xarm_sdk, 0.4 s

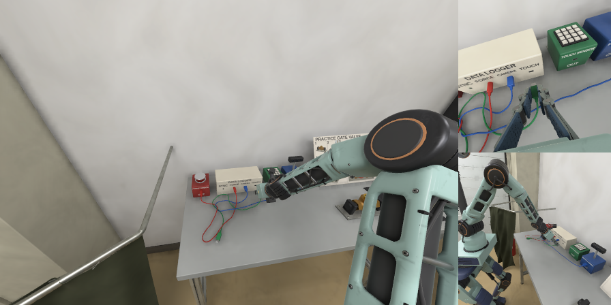R 606 135 64, 61 23 -76, 36 -93 1, 16. Base. Camera 8 156 656, 83 20 -52, 23 -97 0
arm.set_servo_cartesian([606.0, 134.7, 64.2, 179.6, -40.9, 21.7])
arm.set_gripper_position(99)
base.move(0.0, 0.0, 0.0)

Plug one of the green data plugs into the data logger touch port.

arm.set_servo_cartesian([609.6, 134.6, 63.1, 180.2, -41.3, 22.2])
arm.set_gripper_position(0)
base.move(0.2, 0.0, 0.0)
